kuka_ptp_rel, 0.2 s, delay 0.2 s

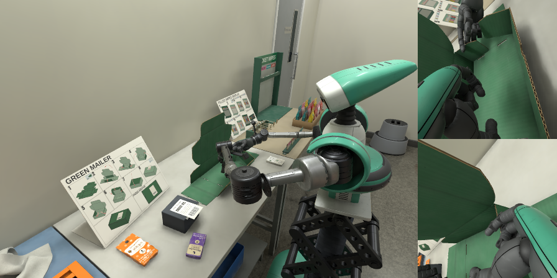R joints 26 52 -33 94 114 -32 45, 551 -152 94, 7 100 -5, 89 -9 -45, 36, tips 15 10 124, 16 79 126, 7 44 74, -10 40 66, -21 39 60. L joints 85 44 -90 100 90 -45 -29, 513 41 80, 19 0 -98, -21 98 -4, 22, tips 16 -21 108, 17 -72 106, 6 -44 72, -10 -40 65, -21 -39 58. Torso joints 266. Base. Camera 54 990 758, 46 -78 -43, -86 -50 -1

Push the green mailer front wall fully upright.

R: PTP_REL {A1 0.05, A2 -0.02, A3 -0.05, A4 -0.02, A5 -0.05, A6 0.01, A7 0.05}
R: GRIP(44.4)
R: SET_index({index_x -0.1, index_y 1.8, index_z -0.1})
L: PTP_REL {A1 0.19, A2 0.59, A3 0.67, A4 -0.27, A5 2.52, A6 -1.36, A7 -0.98}
L: GRIP(29.8)
